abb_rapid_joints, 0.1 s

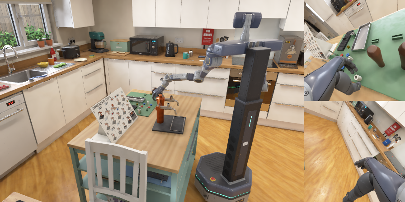R joints 95 24 -43 123 46 -105 -24, 330 -405 255, 0 0 -100, 100 0 0, 96, tips 15 -12 123, 21 106 124, 4 106 125, -13 107 122, -28 104 102. L joints -4 49 66 44 -81 -57 69, 538 482 38, 0 0 -100, 3 -100 0, 33, tips 15 -23 124, 24 -71 126, 7 -70 126, -10 -40 66, -22 -39 59. Torso joints 687. Base. Camera -1194 1183 877, 85 -32 -42, -35 -94 0
T_ROB_R: MoveAbsJ [94.7,24.1,-42.9,122.5,46.0,-105.5,-23.8], vmax, fine, tool0;
T_ROB_R: g_MoveTo 96.0;
T_ROB_R: Set_thumb [15.0,-12.0,123.1];
T_ROB_R: Set_index [21.1,105.6,124.2];
T_ROB_R: Set_middle [4.0,106.3,125.3];
T_ROB_R: Set_ring [-12.5,106.7,121.6];
T_ROB_R: Set_little [-28.1,104.4,102.2];
T_ROB_L: MoveAbsJ [-3.7,49.5,66.1,44.4,-81.3,-57.4,68.8], vmax, fine, tool0;
T_ROB_L: g_MoveTo 32.7;
T_ROB_L: Set_thumb [14.9,-22.7,124.5];
T_ROB_L: Set_index [24.0,-70.6,125.5];
T_ROB_L: Set_middle [6.6,-70.1,125.6];
T_ROB_L: Set_ring [-9.7,-40.2,65.8];
T_ROB_L: Set_little [-21.8,-39.5,59.4];
Set_torso [687.5];
Set_base [0.0,0.0,0.0];

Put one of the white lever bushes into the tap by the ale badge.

T_ROB_L: MoveAbsJ [-3.4,49.4,65.9,43.8,-81.4,-57.1,69.3], vmax, fine, tool0;
T_ROB_L: Set_thumb [15.1,-22.8,124.5];
T_ROB_L: Set_middle [6.6,-70.0,125.6];
T_ROB_L: Set_ring [-9.8,-40.3,65.4];
T_ROB_L: Set_little [-21.6,-39.5,59.5];
Set_base [0.1,-0.2,0.0];
